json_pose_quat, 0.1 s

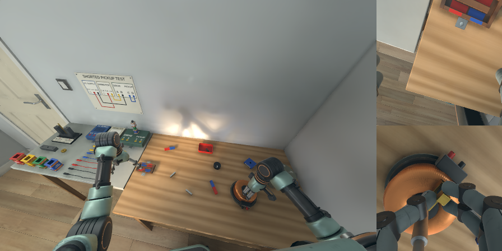R 333 -356 98, -6 6 -100, -35 93 8, 5, tips 0 -12 146, 12 11 147, -12 10 147. L 529 272 158, 0 0 -100, 0 -100 0, 126, tips 0 75 145, 12 -74 147, -12 -74 147. Base. Camera 136 -12 791, 74 -10 -67, -14 -99 0
{"right": {"position": [0.333, -0.356, 0.098], "rotation": [0.024, 0.181, -0.983, -0.037], "gripper": 0.005, "thumb": [0.000, -0.012, 0.146], "index": [0.012, 0.011, 0.147], "middle": [-0.012, 0.010, 0.147]}, "left": {"position": [0.529, 0.272, 0.158], "rotation": [0.000, -1.000, 0.000, 0.001], "gripper": 0.126, "thumb": [0.000, 0.075, 0.145], "index": [0.012, -0.074, 0.147], "middle": [-0.012, -0.074, 0.147]}, "base": [0.000, 0.000, 0.000]}

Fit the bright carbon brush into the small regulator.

{"right": {"gripper": 0.011, "thumb": [0.000, -0.015, 0.145], "index": [0.012, 0.015, 0.146], "middle": [-0.012, 0.014, 0.146]}, "left": {"position": [0.530, 0.272, 0.158], "rotation": [0.000, -1.000, 0.000, 0.000]}}
